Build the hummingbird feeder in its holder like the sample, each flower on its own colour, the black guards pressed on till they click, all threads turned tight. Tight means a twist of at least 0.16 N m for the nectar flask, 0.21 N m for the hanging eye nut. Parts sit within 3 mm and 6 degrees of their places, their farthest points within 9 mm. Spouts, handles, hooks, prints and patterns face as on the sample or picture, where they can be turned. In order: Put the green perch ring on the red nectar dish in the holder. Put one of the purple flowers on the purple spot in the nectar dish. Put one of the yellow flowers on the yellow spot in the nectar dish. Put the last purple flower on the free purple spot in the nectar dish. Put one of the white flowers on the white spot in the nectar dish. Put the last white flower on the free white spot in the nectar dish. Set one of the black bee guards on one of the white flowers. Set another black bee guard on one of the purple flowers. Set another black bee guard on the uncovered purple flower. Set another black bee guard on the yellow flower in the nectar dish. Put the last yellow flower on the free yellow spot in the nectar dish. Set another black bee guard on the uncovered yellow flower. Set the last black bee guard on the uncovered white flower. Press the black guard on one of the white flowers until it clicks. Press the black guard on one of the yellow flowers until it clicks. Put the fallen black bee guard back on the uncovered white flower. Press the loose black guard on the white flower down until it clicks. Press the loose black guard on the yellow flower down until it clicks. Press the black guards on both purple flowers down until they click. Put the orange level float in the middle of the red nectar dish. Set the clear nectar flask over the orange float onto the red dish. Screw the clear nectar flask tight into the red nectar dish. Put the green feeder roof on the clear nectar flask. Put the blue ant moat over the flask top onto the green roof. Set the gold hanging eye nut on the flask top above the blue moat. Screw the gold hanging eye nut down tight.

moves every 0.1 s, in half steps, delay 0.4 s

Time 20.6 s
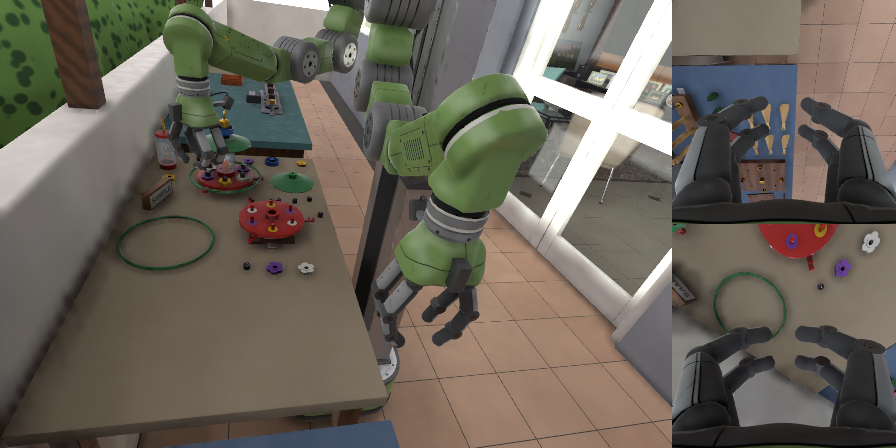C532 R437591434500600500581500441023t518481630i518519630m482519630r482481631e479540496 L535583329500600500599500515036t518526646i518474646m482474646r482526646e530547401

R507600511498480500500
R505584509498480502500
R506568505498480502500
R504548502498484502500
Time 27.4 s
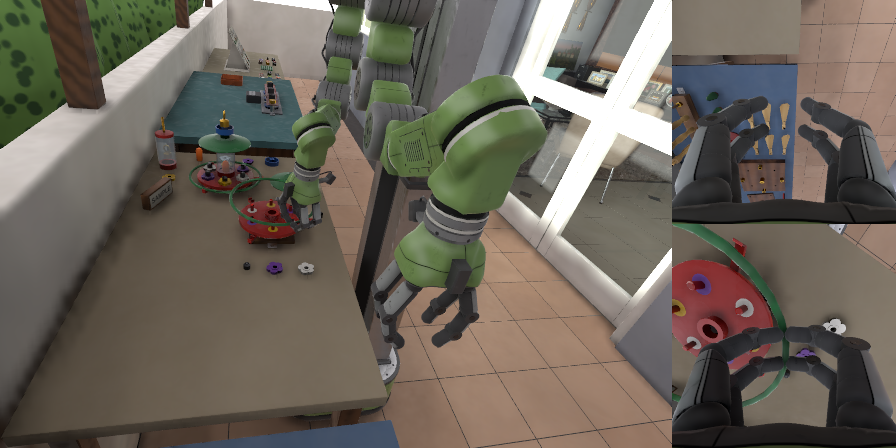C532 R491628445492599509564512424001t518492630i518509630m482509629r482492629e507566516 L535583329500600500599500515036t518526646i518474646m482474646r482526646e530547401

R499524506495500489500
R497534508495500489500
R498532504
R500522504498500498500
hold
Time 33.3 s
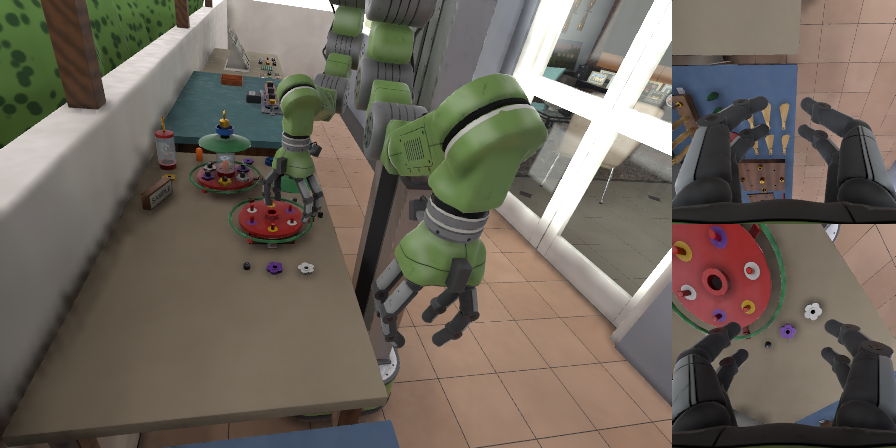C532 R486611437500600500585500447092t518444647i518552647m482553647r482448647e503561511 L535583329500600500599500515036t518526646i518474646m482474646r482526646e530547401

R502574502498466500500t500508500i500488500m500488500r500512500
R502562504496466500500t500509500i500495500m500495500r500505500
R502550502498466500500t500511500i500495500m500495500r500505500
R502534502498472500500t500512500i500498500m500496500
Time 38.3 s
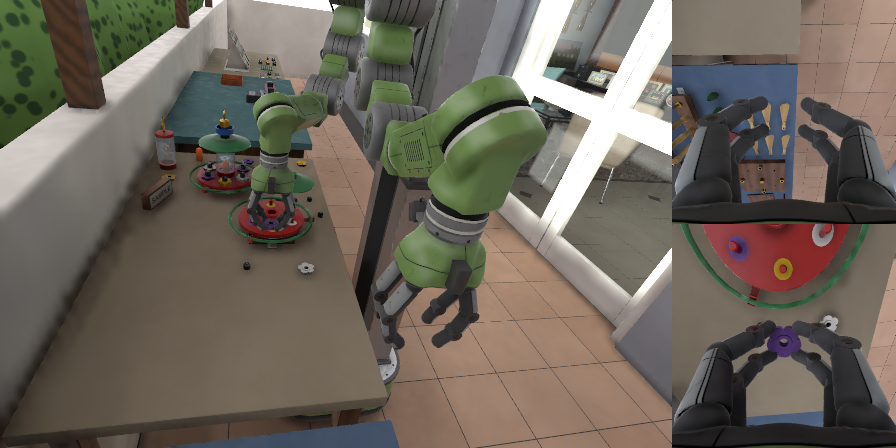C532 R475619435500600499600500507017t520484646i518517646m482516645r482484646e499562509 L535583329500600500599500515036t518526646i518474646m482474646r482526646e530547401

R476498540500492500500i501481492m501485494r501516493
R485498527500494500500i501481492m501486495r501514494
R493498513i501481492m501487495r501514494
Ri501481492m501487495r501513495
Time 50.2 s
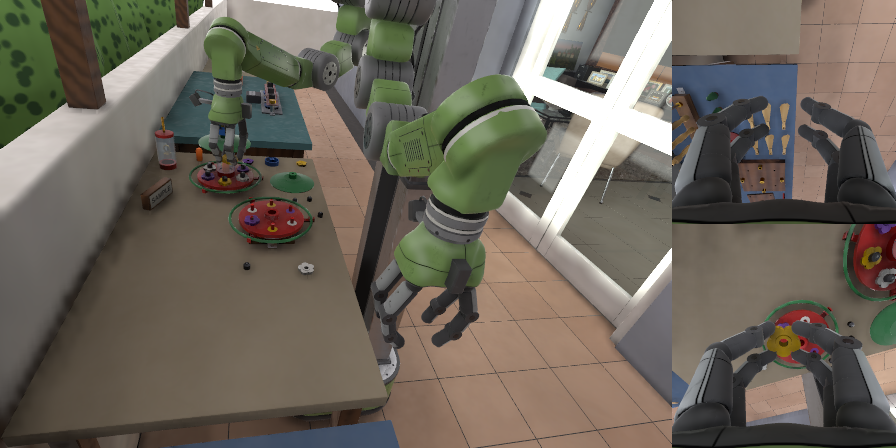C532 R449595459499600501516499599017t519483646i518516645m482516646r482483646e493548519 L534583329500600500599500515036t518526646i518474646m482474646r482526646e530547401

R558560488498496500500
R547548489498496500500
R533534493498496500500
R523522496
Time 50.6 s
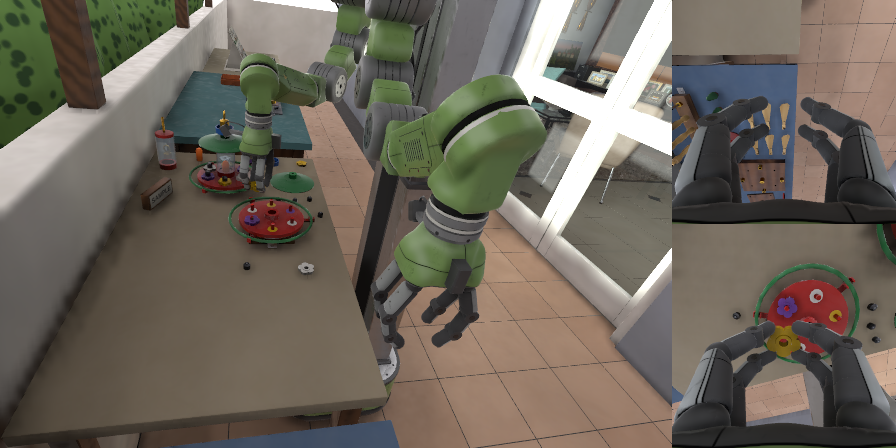C532 R466609455500600501513499599017t519483646i518516645m482516646r482483646e500556522 L534583329500600500599500515036t518526646i518474646m482474646r482526646e530547401

R512510499
hold
hold
hold
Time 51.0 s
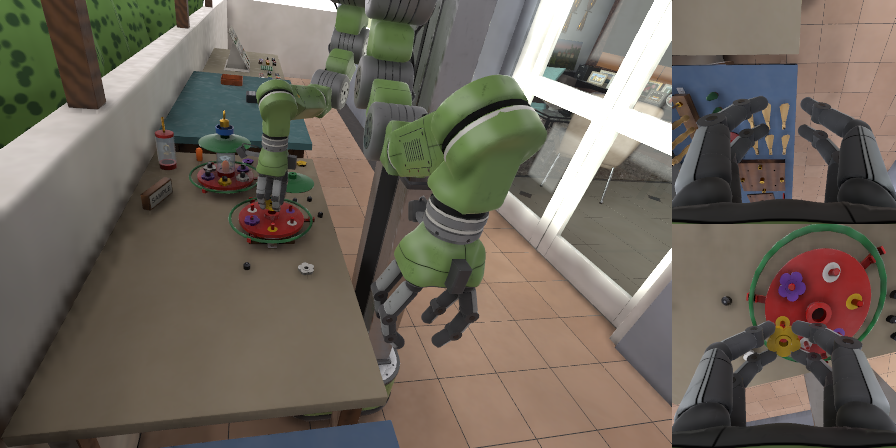C532 R475618452500600501511499599017t519483646i518516645m482516646r482483646e503561524 L535583329500600500599500515036t518526646i518474646m482474646r482526646e530547401

R498516502
R498534500500502500500
R498544502
R500544502498502500500
R500536502
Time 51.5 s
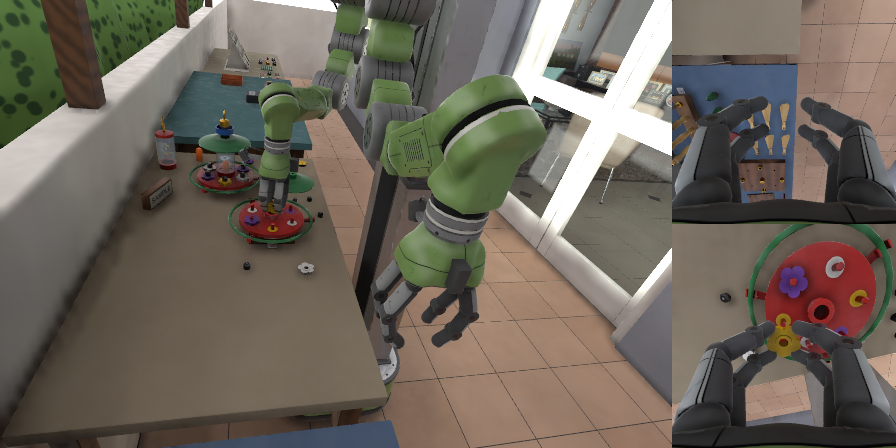C532 R476619452500600500511500599017t519483646i518516645m482516646r482483646e504562524 L534583329500600500599500515036t518526646i518474646m482474646r482526646e530547401

R500530502
R502528502
R502526502
R502518502
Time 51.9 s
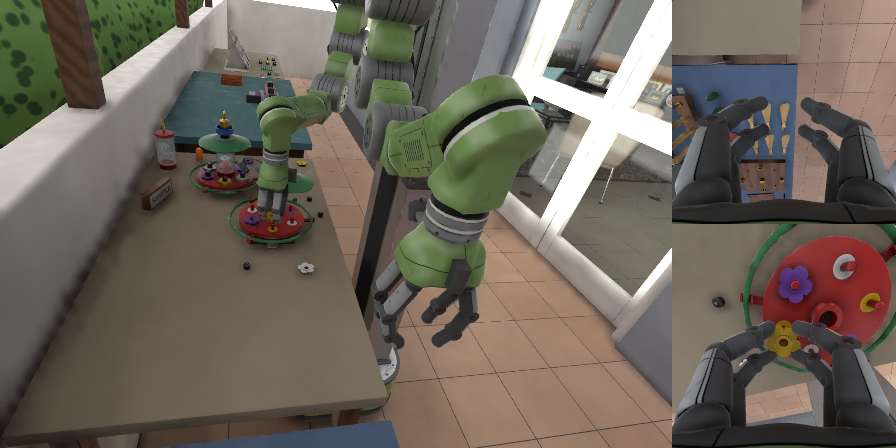C532 R475627452500600500512500599017t519483646i518516645m482516646r482483646e503564524 L534583329500600500599500515036t518526646i518474646m482474646r482526646e530547401

hold
hold
hold
Rt500506498i500492497m500492497r500510497
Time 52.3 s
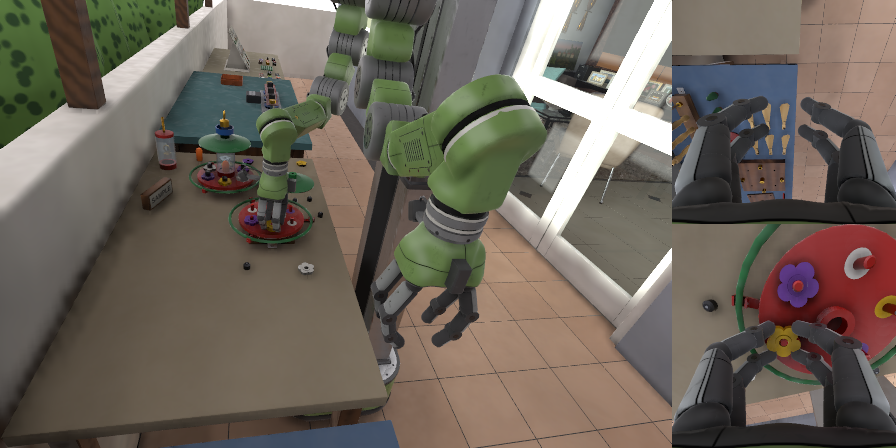C532 R475634452500600500512500599017t519483646i518516645m482516646r482483646e503566524 L535583329500600500599500515036t518526646i518474646m482474646r482526646e530547401

R500500502t500501500i500499500m500499500r500501500
Rt500499500i500501500m500501500r500499500
Rt500498500i500501500m500501500r500498500
R502494502t500498500i500501500m500502500r500498500
R502482502t500497500i500502500m500502500r500497500
R502470502t500491500i500509500m500509500r500492500
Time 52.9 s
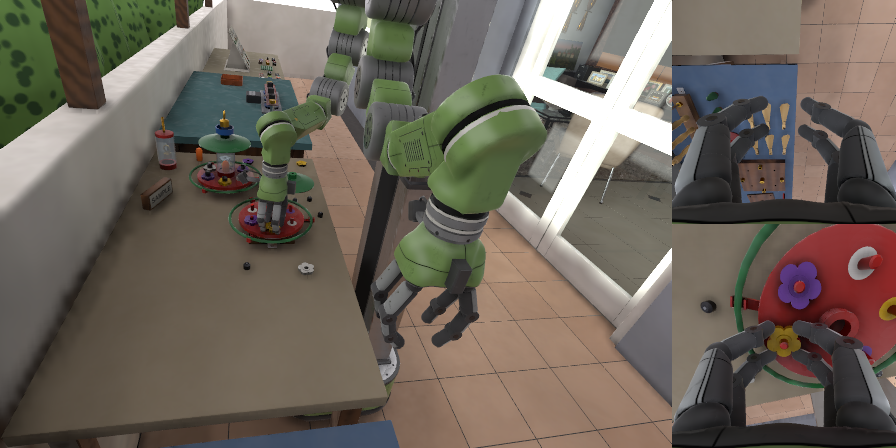C532 R475635452500600500512500599019t519483646i518518646m482518646r482482646e503566524 L535583329500600500599500515036t518526646i518474646m482474646r482526646e530547401

R502462502i500509500
R500454502
R496452504
R475468511
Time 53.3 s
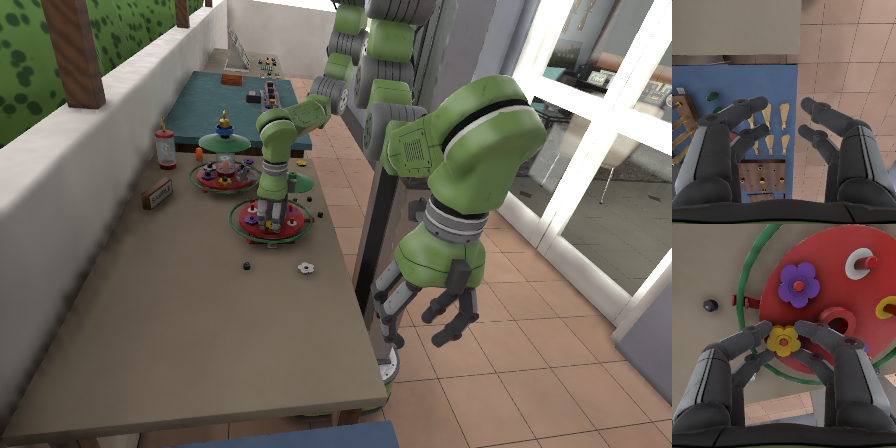C532 R475632452500600500512500599025t519479646i518520646m482520646r482479646e503566524 L534583329500600500599500515036t518526646i518474646m482474646r482526646e530547401

R452488519i500500501
R441500524
R445500522
R460498518
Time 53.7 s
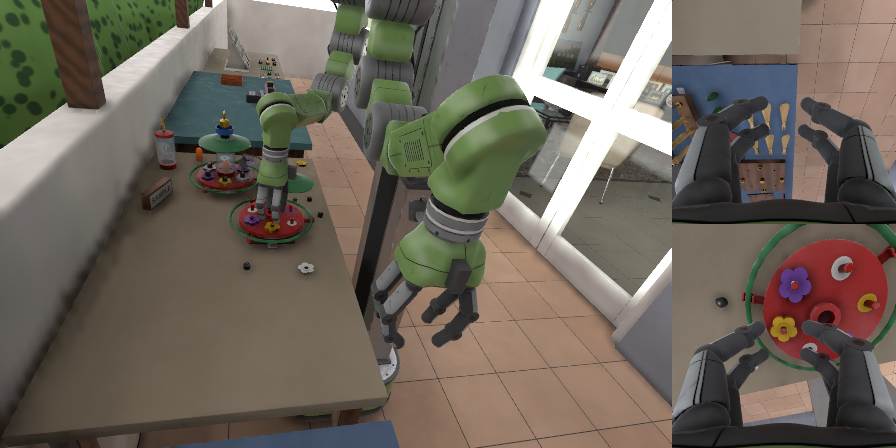C532 R474624452500600499512501599040t519472646i518528646m482527646r482473646e503563524 L535583329500600500599500515036t518526646i518474646m482474646r482526646e530547401

R472498513
hold
R498500504
hold
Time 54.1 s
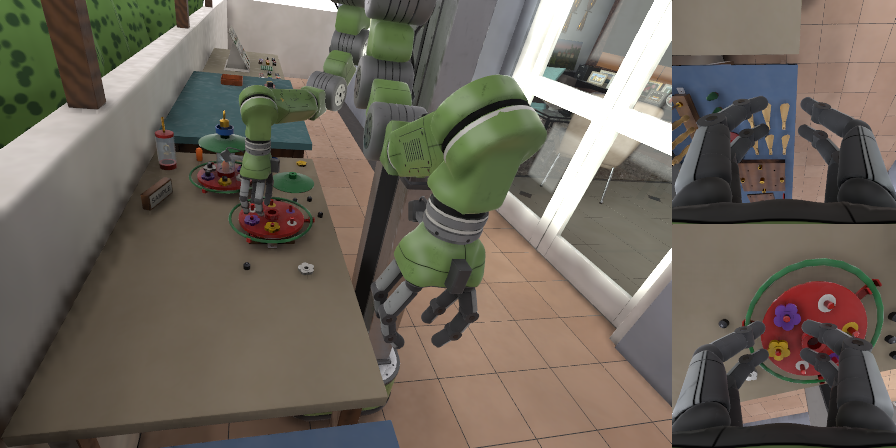C532 R463623456501600500512500599040t519472646i518528647m482528646r482473646e501563524 L534583329500600500599500515036t518526646i518474646m482474646r482526646e530547401

hold
R502516502500492500500
R502532502502484500500
R502542502502484500500
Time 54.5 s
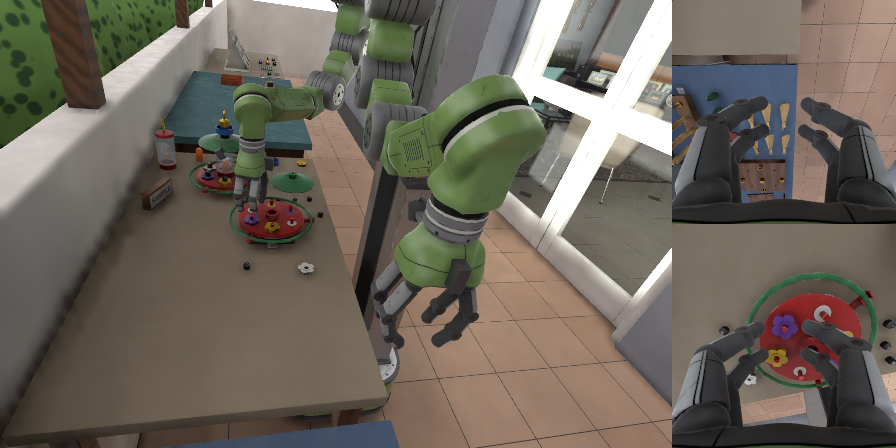C532 R460623457500600500512500599040t519472646i518528647m482528646r482473646e500562524 L534583329500600500599500515036t518526646i518474646m482474646r482526646e530547401

R502540502500490502500
R502536502498494502500
R502528502
R500514502
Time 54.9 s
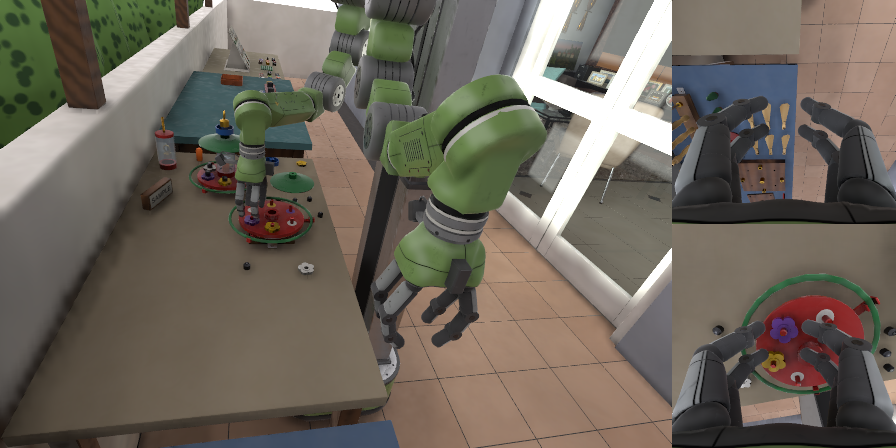C532 R461627457500600501505499600040t519472646i518528647m482528646r482473646e500563524 L534583329500600500599500515036t518526646i518474646m482474646r482526646e530547401

hold
hold
hold
Rt499504501i500494500m500495501r500505501
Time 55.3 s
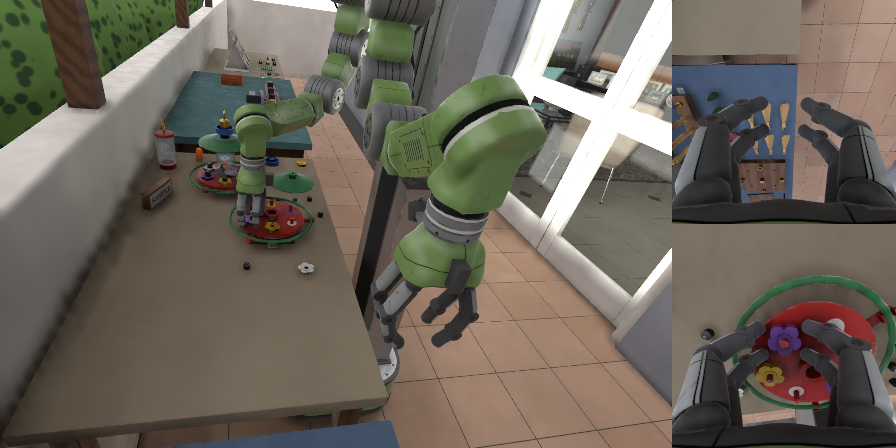C532 R461634457500600500501500600040t519472646i518528647m482528646r482473646e500565524 L534583329500600500599500515036t518526646i518474646m482474646r482526646e530547401

Rt499510501i500489500m500490501r500510501
Rt500511500i500488500m500489500r500511500
Rt500513500i500488500m500487500r500513500
Rt500503499i500496499m500496499r500505499
Rt500505497i500492496m500492496r500508496
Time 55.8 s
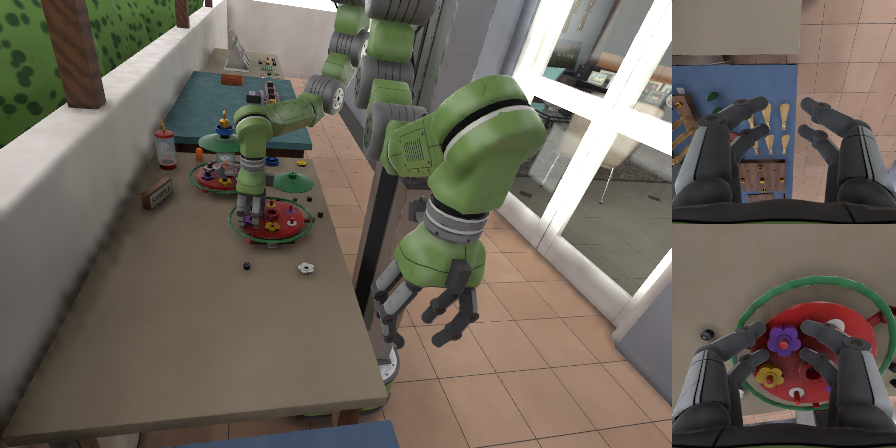C532 R461634457499600500502500600035t518474647i518525647m482526647r482474647e500565524 L535583329500600500599500515036t518526646i518474646m482474646r482526646e530547401

Rt500504497i500491496m500491496r500508496
Ri500493497m500492497
Rm500493498
hold
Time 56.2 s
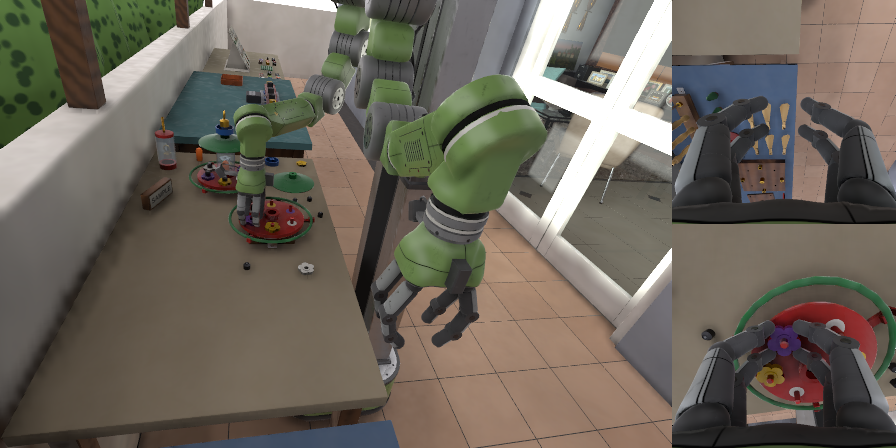C532 R461634457500600500501500600019t518482647i518518647m482518647r482482648e500565524 L535583329500600500599500515036t518526646i518474646m482474646r482526646e530547401

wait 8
R502500502500508500500
R502500502500514500500
R502500502500518500500
R502500502500516500500
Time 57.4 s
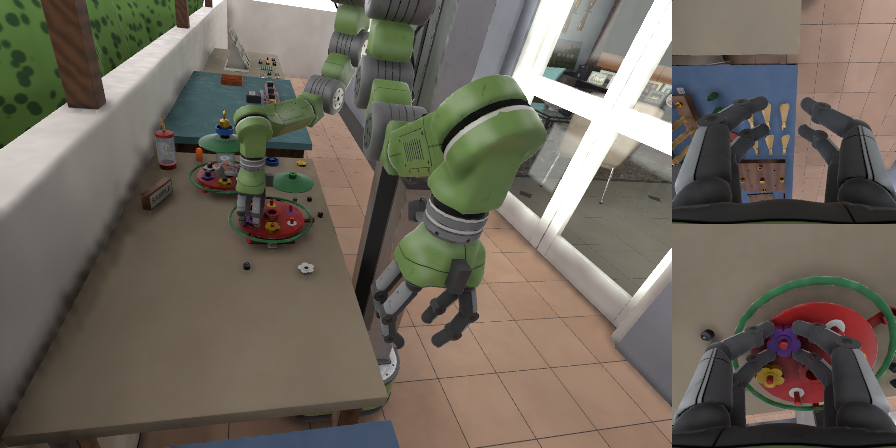C532 R461634457500600500501500600018t519482646i518517646m482518646r482482646e500565524 L534583329500600500599500515036t518526646i518474646m482474646r482526646e530547401

R500500502500510500500
hold
hold
hold
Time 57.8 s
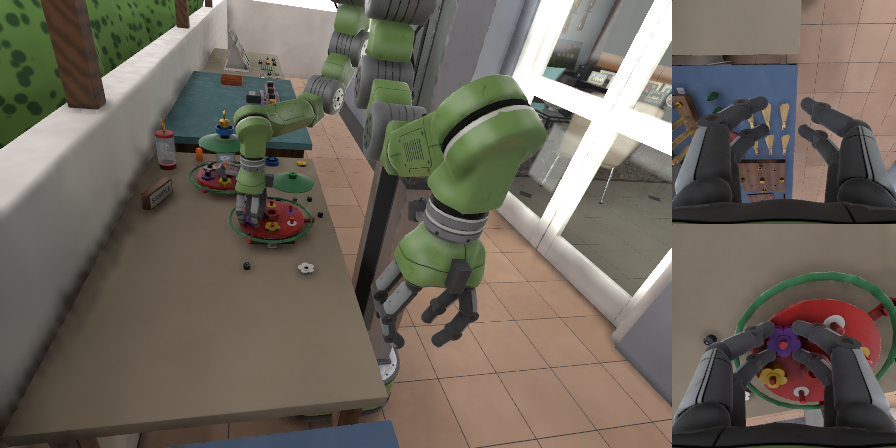C532 R461634457500600500511500599018t519482646i518517646m482518646r482482646e500565524 L534583329500600500599500515036t518526646i518474646m482474646r482526646e530547401

R502500502t500502499i500497499m500496499r500504499
R502502502t500501500i500499500m500499500r500501500
Rt500499500i500501500m500501500r500499500
R502500502t500498500i500502500m500502500r500498500
R502494502t500497500i500502500m500503500r500497500
R502484502t500497500i500503500m500503500r500497500
R500470502t500493500i500509500m500508500r500492500
R500462502r500494500
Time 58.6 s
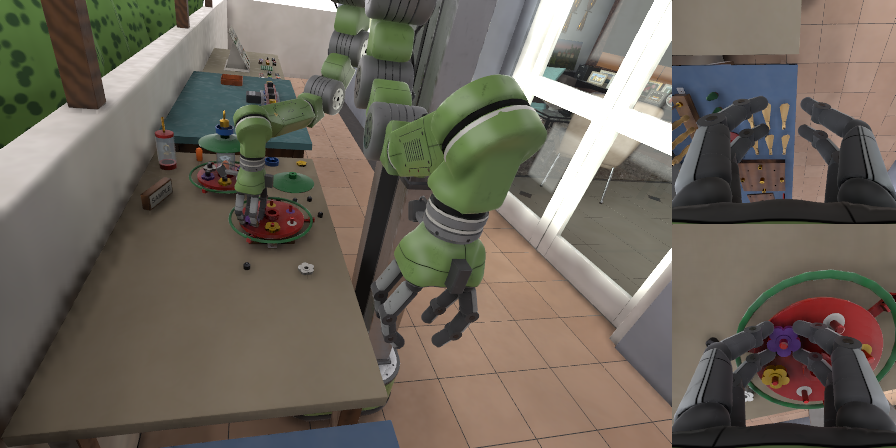C532 R461634457500600500514500599021t519481646i518518646m482519646r482481646e500565524 L535583329500600500599500515036t518526646i518474646m482474646r482526646e530547401

R500454502t500495500r500495500
R500448504500502500500
R487442513500510500500
R471434523500518500500
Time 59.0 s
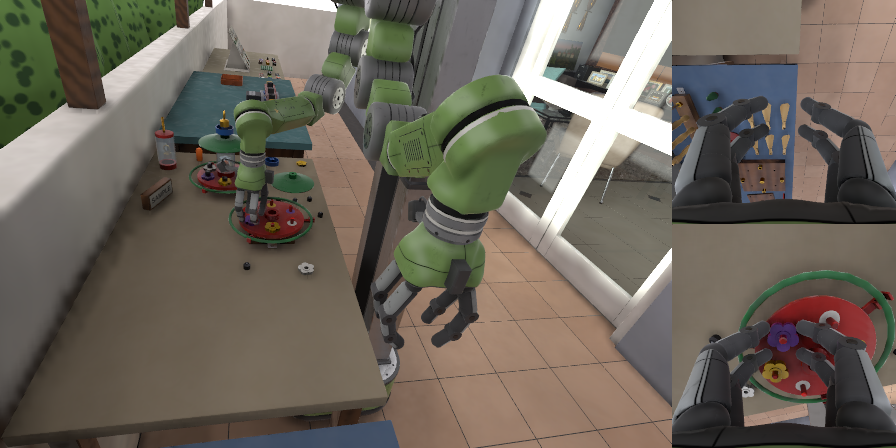C532 R461631457500600500514500599032t519476646i518524646m482524646r482475646e500565524 L534583329500600500599500515036t518526646i518474646m482474646r482526646e530547401

R456424534502524500500
R448414539502528500500
R443410542500530500500
R445410542500530498500
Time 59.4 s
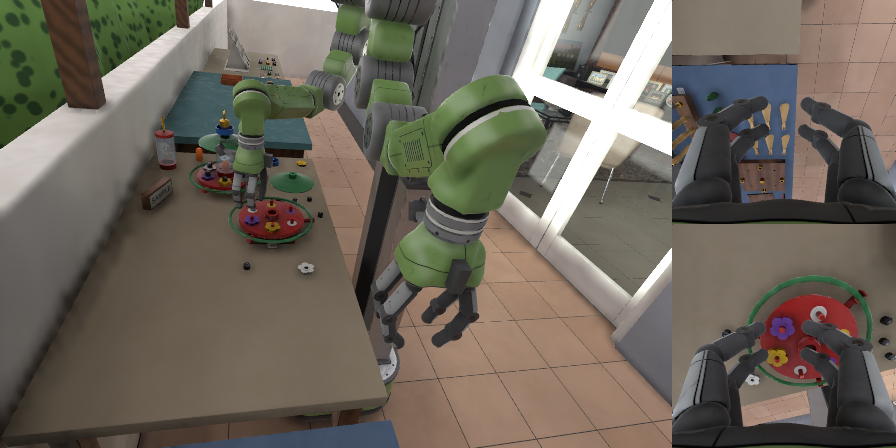C532 R459620459500600500518500598039t519472646i518528647m482528646r482472646e500562524 L535583329500600500599500515036t518526646i518474646m482474646r482526646e530547401

R445408542502530498500
R443408542502532500500
R441412546502532500500
R437418547502530500500
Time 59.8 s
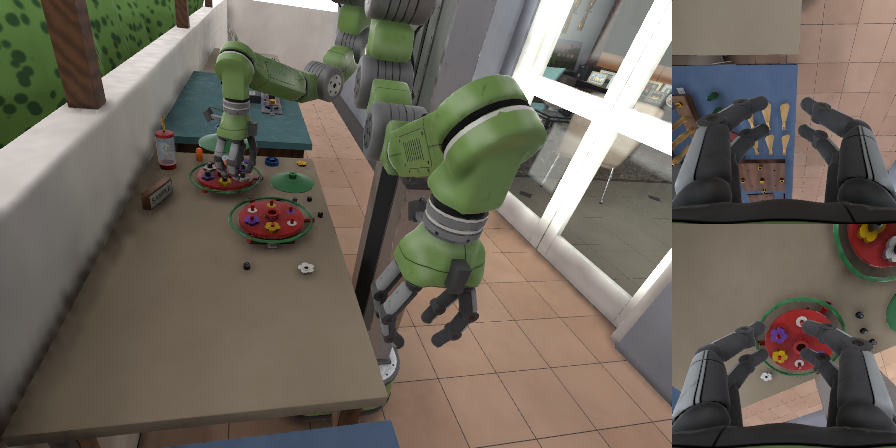C532 R448602466500600499537501593040t519472646i518528647m482528646r482472646e497557525 L534583329500600500599500515036t518526646i518474646m482474646r482526646e530547401

R432424551502530500500
R428430555500530500500
R421442558500530500500
R417454561502530502500
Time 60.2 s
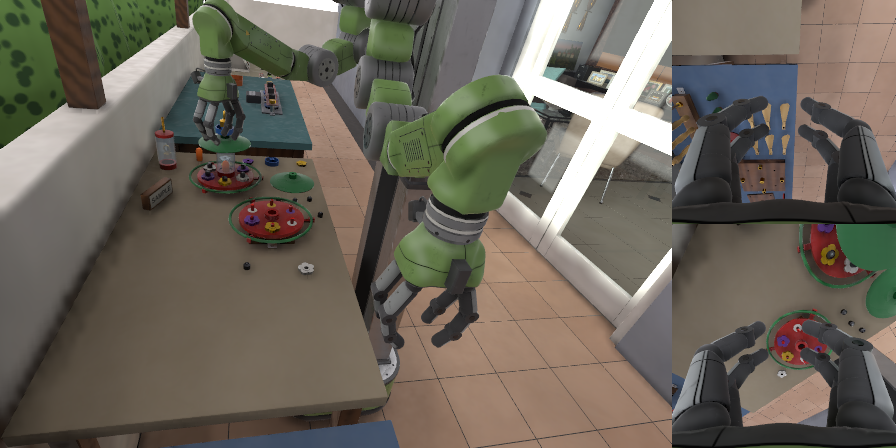C532 R436584475500600500557500582040t519472646i518528647m482528646r482472646e492547524 L534583329500600500599500515036t518526646i518474646m482474646r482526646e530547401

R415472565502530502500
R416484571500530502500
R425494582500530500500
R442498594500530502500
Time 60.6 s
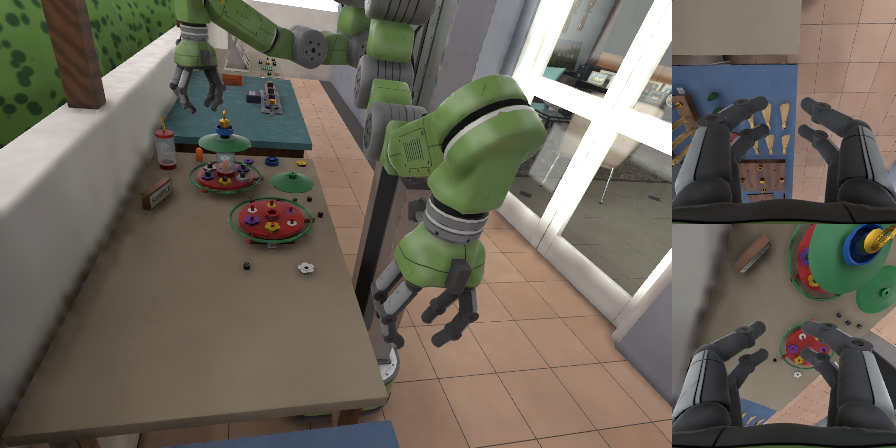C532 R420571486501600500573500568040t519472646i518528647m482528646r482472646e483536524 L534583329500600500599500515036t518526646i518474646m482474646r482526646e530547401

R473500606502532502500
R502500611502532502500
R530502610500530500500
R547508606500530500500
